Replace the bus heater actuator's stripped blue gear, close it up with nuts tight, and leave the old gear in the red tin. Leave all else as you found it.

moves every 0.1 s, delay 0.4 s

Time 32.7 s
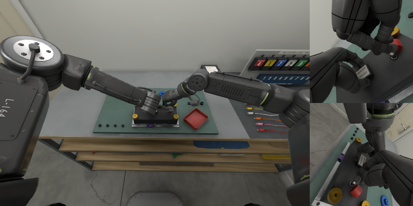C548 R516608341500600500402500520000t513556593i518534601m504531595r492535548l482534543e599559297 L499617344501600501498501400023t513475603i520440605m506440604r491464547l482465543e433534314 E500549

Rt499499504i501497498m499507504r500501498l500501499
R501502503t498491507i504498498m498510505
R501502504t499484508i505502500m499512506
R501502504t498485506i503503500r499500502l500499502
Rt498489504m500505503r500499504l501498503
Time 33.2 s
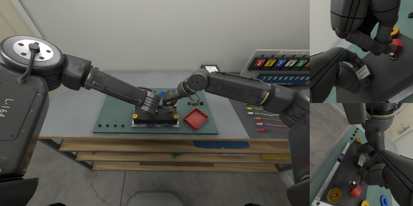C548 R516608341500600500402500520000t511556595i517536602m504533597r492536545l482536541e599558297 L499617344501600501498501400023t513475603i520440605m506440604r491464547l482465543e433534314 E500549

Rm500504502r500499504l501498504
Rr500499503l501499503
Rr500499502
Ri502499499m499504502
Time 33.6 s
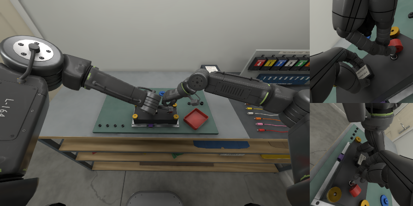C548 R516609342500600500402500520000t513550601i521538602m503541601r492536545l481536541e599559297 L499617344501600501498501400023t513475603i520440605m506440604r491464547l482465543e433534314 E500549

Rt496487504i502502500m499507502r500500502l500500501
Rt496477505i503514502m500515503r500499503l500499503
Rt496470506i503522502m500521503r500498503
Rt497473505i502520501m500518502r500498503l500500503
Rt500486501i499512500m501510500r500500502l500500501
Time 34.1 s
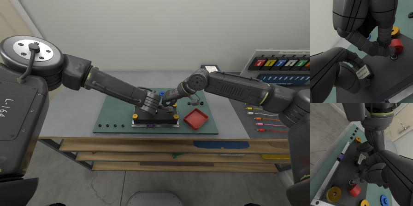C548 R516609342500600500402500520000t513549601i521539601m503541601r492535550l482534545e599559297 L499617344501600501498501400023t513475603i520440605m506440604r491464547l482465543e433534314 E500549

Rt501494499l500500501
Rt502498499i498502501r500501502l501499502
Rt501498499i498501501m501500501l500500501
Rt501499499l500500501
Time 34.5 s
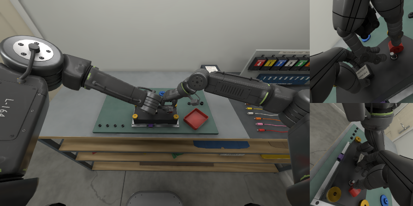C548 R516609342500600500402500520028t509519607i524559603m503562604r492533554l482534548e599559297 L499617344501600501498501400023t513475603i520440605m506440604r491464547l482465543e433534314 E500549

Ri499500501m501499501
Rt501500499i499500501
hold
Rt502500499i499500501
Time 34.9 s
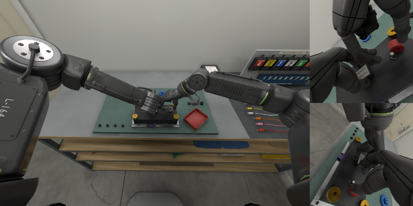C548 R516609342500600500402500520034t511516606i522563604m504564605r492534556l482533550e599559297 L499617344501600501498501400023t513475603i520440605m506440604r491464547l482465543e433534314 E500549

hold
R501505502
R500510502
R500514502
R500515502
R500515501
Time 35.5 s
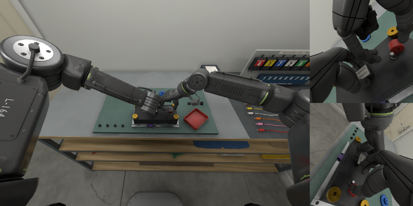C548 R516609342500600500402500520034t513517605i520563605m505563605r492534556l482533550e599559297 L499617344501600501498501400023t513475603i520440605m506440604r491464547l482465543e433534314 E500549

R500514501
R501511502e501501499
hold
hold
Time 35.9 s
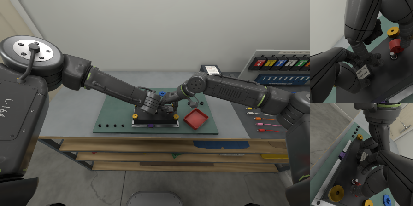C548 R516613342500600500402500520034t513516605i520563605m505563605r492534556l482533550e599561297 L499617344501600501498501400023t513475603i520440605m506440604r491464547l482465543e433534314 E500549

hold
R500501501
hold
R500499501499501500500 L500515499t507455471i497525491m498523490
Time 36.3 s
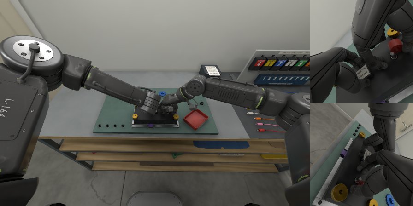C548 R516616342500600500402500520034t513516605i520563605m505563605r492534556l482533550e599561297 L499617344501600501498501400023t513475603i520440605m506440604r491464547l482465543e433534314 E500549

R501493501496502501500 L500510499t506461477i497521493m498519492
R504487502492504502500 L501506499t504467484i497517495m499516494e505500501
R507482505489506503500 L501502499499501501500t503471488i498515497m500514496
R510480507487507503500 L500499499t502483495i499508499m500508498
R512480508487507503500 Lt501498499i501501500m500501500
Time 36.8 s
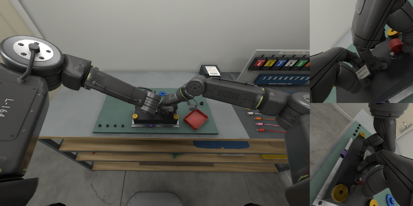C548 R516615342500600500402500520034t513516605i520563605m505563605r492534556l482533550e598561297 L498617344501600501498501400023t513475603i521440605m505440604r491464547l482465543e433534314 E500549

R511484507490505503500 Lt500500499i501499500m500499500
R507490504494503502500 Lt500500499i501498500m500498500
L500495498
R501499499 L500487498t500501500i500498500m500498500
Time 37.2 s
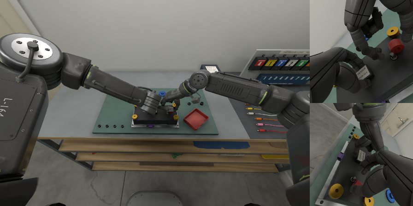C548 R519609342496599485404500528034t513516605i520563605m505563605r492534556l482533550e599559295 L498617343500600500497500400025t513477604i520440605m504439605r491464547l482465543e433533312 E500549

L496479499t500508500i500493500m500494500r500500501l500501502
L489476499t500511501i499493500r500501503l500501503
L480479499t500505501i499498500m501498500r500503504l501502503e479483490
L469486499t500500501i499503500m501502500r500501505l501501504
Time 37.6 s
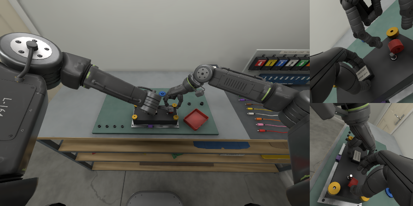C548 R521607343493598480405500530034t513516605i520563605m505563605r492534556l482533550e599559294 L498616343500600500497500400029t513479603i521437605m504437605r491464547l482465543e433532312 E500549

L465493499t500497500i500505500m501504500r500501506l501501505
L468498500t500497500i500505500m500504500l500500504
L477500500t500497500i500501500m500501500l500500502
Lt500490499i500503500m500503500r500500499l500500499
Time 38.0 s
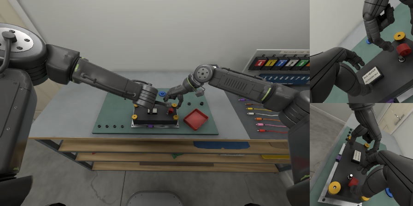C548 R521606343493598480405500530034t513516605i520563605m505563605r492534556l482533550e599559294 L494609343500600500497500400042t513487604i520432605m505432605r492466550l482467546e429528310 E500549

L495500499t500499500i500501500m500500501r500499500l501500500
Lt500493499i500505500m500505500r500500499l500500499
Lt500505500i500500501m500501500r500500501l500500501
Li500499501
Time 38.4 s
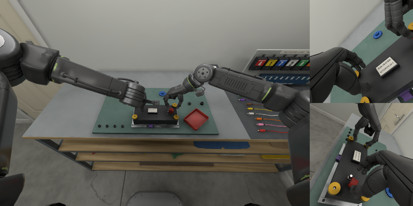C548 R521606343493598480405500530034t513516605i520563605m505563605r492534556l482533550e599559294 L485607343500600500497500400034t513483604i520437605m505436605r492466555l482467550e420526307 E500549

Lt500505501i500498500
Lm500499500
R499500498
R499499496
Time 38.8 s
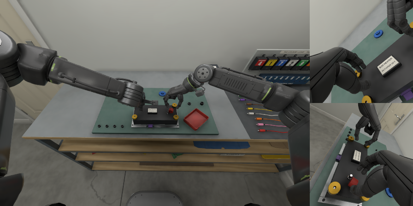C548 R521606343493598480405500530034t513516605i520563605m505563605r492534556l482533550e599559294 L484607343500600500497500400028t513480604i520439606m505439605r492466555l482467550e418526306 E500549

hold
R499499497
hold
hold
Rt500499500
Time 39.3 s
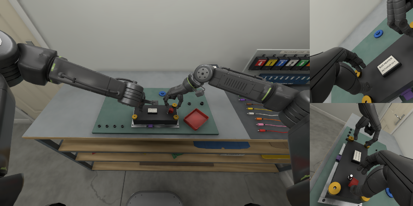C548 R521606343493598480405500530034t513516605i520563605m505563605r492534556l482533550e599559294 L484607343500600500497500400033t513483605i520438605m505438605r492466556l482467550e418526306 E500549

Rt500496501i499505501m500494497
Rt500487501i497514501m499482487
Rt499479500i495522500m500475470
Rt500478498i495521497m500481464
Ri495513497m501491475
Rm501498488
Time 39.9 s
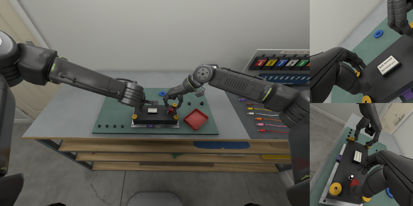C548 R521606342493598480405500530035t513515605i520564606m505562604r492534556l482533550e599559294 L484608343500600500497500400033t513483605i520438605m505438605r492466556l482467550e419526306 E500549

Rt500497499m500499495
Rm500500496
R500500499499500500500t500502501i500497501
R500500500497501501500t500502501
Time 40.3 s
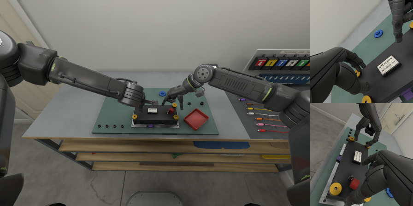C548 R521606342493598480405500530059t513491604i514589604m505536567r492534556l482533550e599559294 L484608343500600500497500400033t513483605i520438605m505438605r492466556l482467550e419526306 E500549

R500501502494501502500t500504501i500497501
R500501503493501503500i500494502
R501501504492501503500t500501500i500497500
R501502504492501502500t500503501i500497501
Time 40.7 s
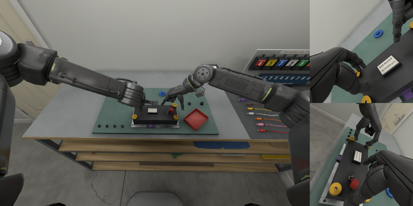C548 R521606342493598479405500530059t513490604i513588604m505536562r492534556l482533550e599559294 L484608343500600500497500400033t513483605i520438605m505438605r492466556l482467550e419526306 E500549

R501502503492501502500t500509502i500492502m500500498r500500498l501500499
R501502503492501503500t500504500i500501499m500501500r500500499l501500500
R501501503492501503500t500502499i500500499m500500501r499500500
R501501504491502503500t500500499m500500501r500500501
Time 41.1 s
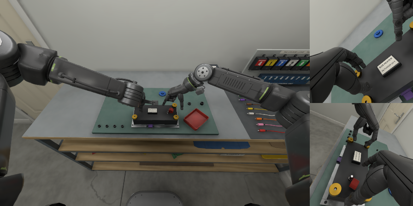C548 R521607343490596473405499531053t513494604i513583606m505536562r492534556l482533550e598560295 L484608343500600500497500400033t513483605i520438605m505438605r492466556l482467550e419526306 E500549

R501501504491502502500t500502499i500498499
R501502504492501502500t500504500i500496500
R500502503492501503500t500504500i500495500
R501502503492501503500t500505500i500495500
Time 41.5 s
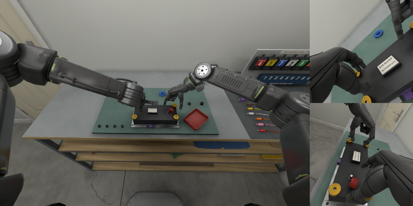C548 R521607344487592464405499533046t513499605i513580606m505537562r492534555l482533550e596562297 L484608343500600500497500400033t513483605i520438605m505438605r492466556l482467550e419526306 E500549

R501502503492501503500i500496500e489501507
R501502503492501503500t500504500i500495500
R501501504492501502500t500504500i500495500
R500501504492502502500i500495500
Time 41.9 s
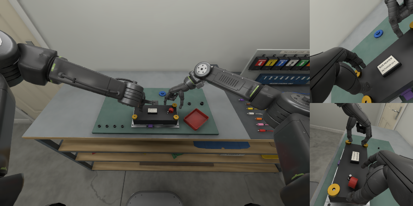C548 R521608346483588455406500534042t513502605i513576605m505536562r492534555l482533550e593564298 L484608343500600500497500400033t513483605i520438605m505438605r492466556l482467550e419526306 E500549

R501502503492501502500t500503500i500495500
R501502503492501503500t500504500i500495500
R501502502492501503500t500504500
Rt500504500
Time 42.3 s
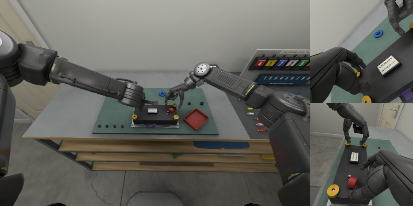C548 R522609347479581446406500535033t513508604i513570605m505536562r492534555l482533550e589565300 L484608343500600500497500400033t513483605i520438605m505438605r492466556l482467550e419526306 E500549

R500500500i500497500
Rt499500500i499500500
Rt500501500i500501500
Ri500501500
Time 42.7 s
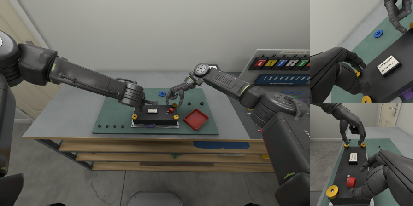C548 R522609348476576439407500537027t513511604i513565605m505536562r492534555l482533550e586567301 L484608343500600500497500400033t513483605i520438605m505438605r492466556l482467550e419526306 E500549

hold
R499500498t500501500
R498502496
R498504495
R498505494500499500500
R498505494
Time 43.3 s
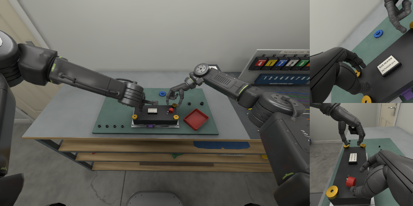C548 R522609348475574438407500537024t513514604i513564605m505536562r492534555l482533550e585567302 L484608343500600500497500400033t513483605i520438605m505438605r492466556l482467550e419526306 E500549

R498505494
R498505494500499500500
R498504494
R498504494
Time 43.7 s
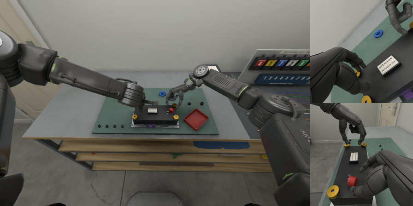C548 R522611347476574438407500536023t513514604i513564605m505536562r492534555l482533550e586568301 L484608343500600500497500400033t513483605i520438605m505438605r492466556l482467550e419526306 E500549

R498504494
R498505494
R498505494
R498505494
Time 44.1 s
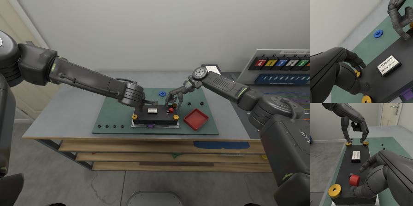C548 R521613346476574437407500536023t513514604i513564605m505536562r492534555l482533550e586569301 L484608343500600500497500400033t513483605i520438605m505438605r492466556l482467550e419526306 E500549

hold
hold
hold
Ri500499500
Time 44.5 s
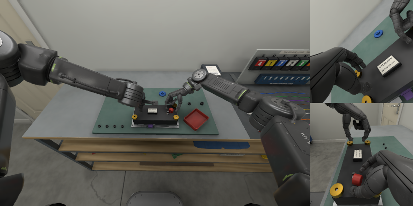C548 R520615344476574437407500536023t513514604i513564605m505536562r492534555l482533550e587570300 L484608343500600500497500400033t513483605i520438605m505438605r492466556l482467550e419526306 E500549

Rt500505500i500495500
hold
Rt500505500i500495500
Rt500504500i500494500
Rt500504500i500494500
Rt500504500i500494500
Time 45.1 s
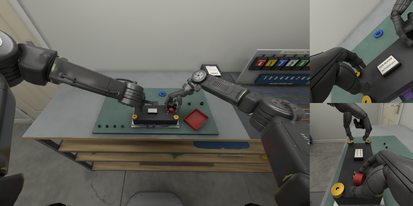C548 R520615344476574437407500536022t513515605i513563606m505536562r492534555l482533550e587570300 L484608343500600500497500400033t513483605i520438605m505438605r492466556l482467550e419526306 E500549

Rt500504500i500494500
Rt500502499i500496499
Rt500507498i501492497m500500499r500500499l500500499
Rt501511497i502489496m500500497r500500497l500500498
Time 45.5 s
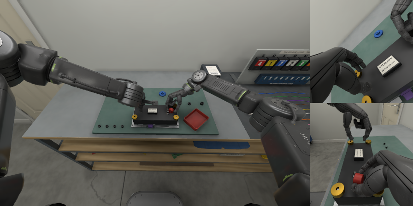C548 R520615344476574437407500536012t513521605i513556606m505536562r492534555l482533550e587570300 L484608343500600500497500400033t513483605i520438605m505438605r492466556l482467550e419526306 E500549

hold
Rt501512497m500500497l500500498
Rm500500497r500500498l501500498
Rr500500498
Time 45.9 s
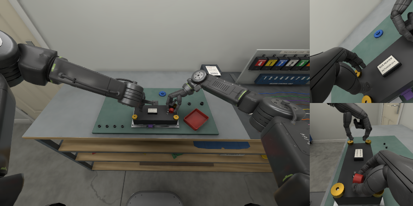C548 R520615344476574437407500536011t513521604i513554605m505536562r492534555l482533550e587570300 L484608343500600500497500400033t513483605i520438605m505438605r492466556l482467550e419526306 E500549

hold
Rm500500497r500500498l500500498
R500498499
R500494499
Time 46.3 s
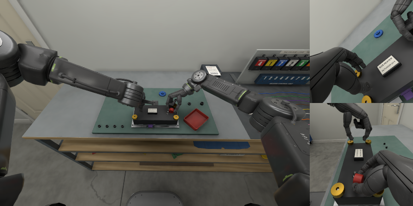C548 R520615344476574437407500536010t513522604i514553605m505537558r492534552l483533547e587570300 L484608343500600500497500400033t513483605i520438605m505438605r492466556l482467550e419526306 E500549

R500490499m500501498r500501498l500501498
R500485498
R500483498
R500482499
R499483499t502512497m500500499r499501499l500501499
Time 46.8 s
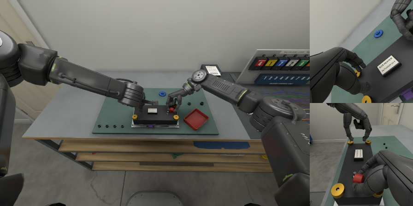C548 R520614344476574437407500536010t513522604i514553605m505537555r492533550l482533545e587570300 L484608343500600500497500400033t513483605i520438605m505438605r492466556l482467550e419526306 E500549

hold
hold
hold
hold
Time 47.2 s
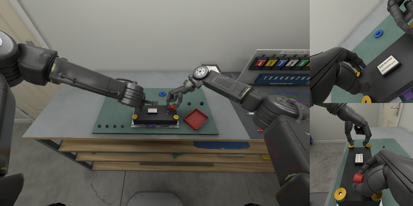C548 R520608344476574438407500536011t513522604i514553605m505538553r492535548l482535543e589568300 L484608343500600500497500400033t513483605i520438605m505438605r492466556l482467550e419526306 E500549

R503497502507500497500
R507496506515500494500
R509495509520500493500e513484495
R510495510522500492500
R510495510523499492500
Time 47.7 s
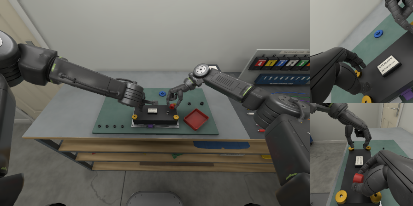C548 R520607344476574438407500536011t513522604i514553605m505538552r491535547l482535543e589567300 L484608343500600500497500400033t513483605i520438605m505438605r492466556l482467550e419526306 E500549

R510495510523499492500
R510496510523499492500
R510497510522500492500
R510498510522500492500
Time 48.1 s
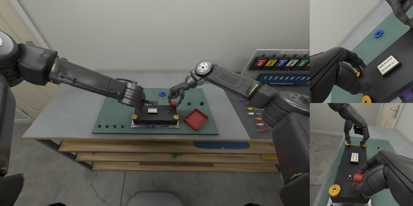C548 R523606347482586453407500536011t513522604i514553605m505538552r491535547l482535543e593563299 L484608343500600500497500400033t513483605i520438605m505438605r492466556l482467550e419526306 E500549

R510499510523500492500
R511500511523500493500
R512500512523499493500e511491492
R512501513522499492500e509493493
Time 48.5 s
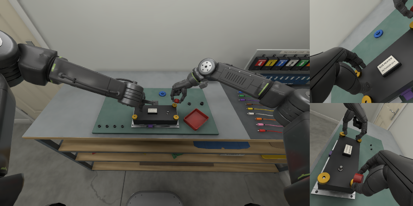C548 R527606352493598480406501535011t513522604i514553605m505538552r491535547l482535543e598558295 L484608343500600500497500400033t513483605i520438605m505438605r492466556l482467550e418526306 E500549

R513503514522499492500e508497493
R513504514522499492500e508501492
R513505513523499492500e508502492
R512506512523499492500e507503493
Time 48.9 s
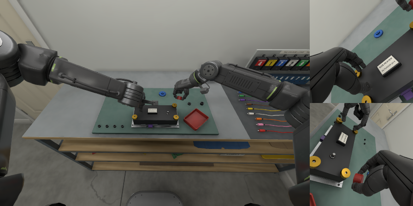C548 R531606356501600503406500535011t513522604i514553605m505538552r491535547l482535543e601557293 L484608343500600500497500400033t513483605i520438605m505438605r492466556l482467550e418526306 E500549

R511508511523500493500e507504493
R510511511522500493500e506509493
R509516509522499493500
R507524506521499493500
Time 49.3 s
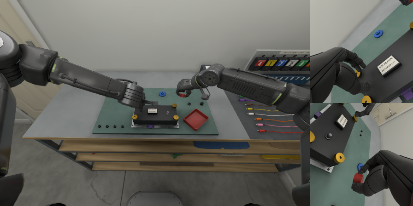C548 R536608362511595528406500534011t513522604i514553605m505538552r491535547l482535543e604556290 L484608343500600500497500400033t513483605i520438605m505438605r492466556l482467550e419526306 E500549

R504531503519499493500
R501534501514500495500
R500532500510500497500
R500528499 L499499499
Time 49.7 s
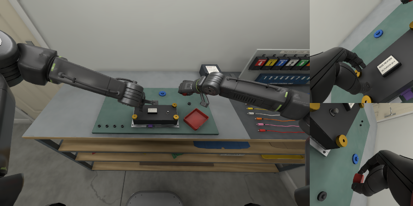C548 R540611367519584552406500534011t513522604i514553605m505538552r491535547l482535543e607558287 L484607343500600500497500400033t513483605i520438605m505438605r492466556l482467550e418526306 E500549

R500523499503500499500
R500515498
hold
hold
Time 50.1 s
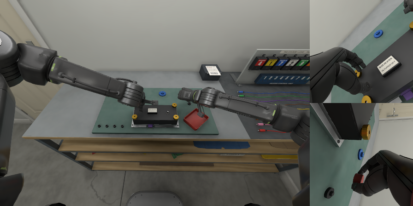C548 R542622369524571566406500534011t513522604i514553605m505538552r491535547l482535543e606570284 L484607343500600500497500400033t513483605i520438605m505438605r492466556l482467550e418526306 E500549

hold
R499499499
hold
hold
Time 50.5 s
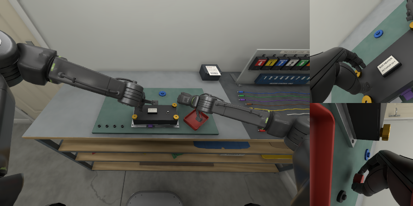C548 R542627369524570567406500534011t513522604i514553605m505538552r491535547l482535543e606573284 L484607343500600500497500400033t513483605i520438605m505438605r492466556l482467550e418526306 E500549

hold
R499498499
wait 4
R500501499
R500504499
